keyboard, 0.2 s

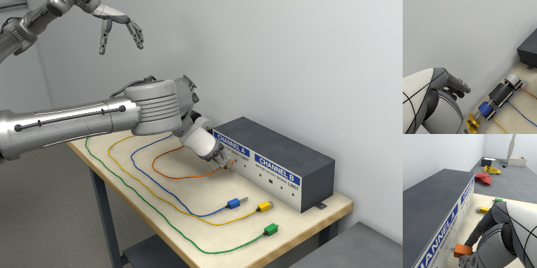R 14 650 1067, 42 87 26, 53 0 -85, 5, tips 16 35 134, 17 63 136, 7 49 68, -11 47 61. L -288 386 1383, 0 100 0, -93 0 -37, 104, tips 9 10 133, 25 -112 135, 7 -113 135, -11 -113 131. Camera 703, -4 46 89, 100 8 0

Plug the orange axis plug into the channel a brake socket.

R> d2 w2 x5
